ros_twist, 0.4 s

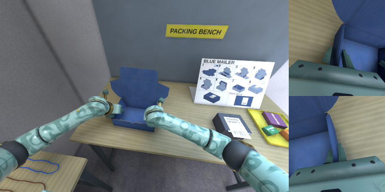R 512 10 888, 57 -1 -82, -3 -100 -1, 9. L 523 235 903, 60 -13 -79, -3 -99 15, 31. Base. Head 9 43. Camera 136 13 1406, 72 12 -68, 16 -99 0

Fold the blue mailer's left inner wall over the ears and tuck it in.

right_twist: {linear: {x: 0.000, y: 0.000, z: 0.000}, angular: {x: 0.00, y: 0.00, z: 0.00}}
right_gripper: {position: 0.009}
left_twist: {linear: {x: -0.001, y: 0.017, z: -0.014}, angular: {x: 0.29, y: -0.01, z: -0.01}}
left_gripper: {position: 0.022}
cmd_vel: {linear: {x: 0.000, y: 0.000}, angular: {z: 0.000}}
head: {pan: 0.00, tilt: 0.00}
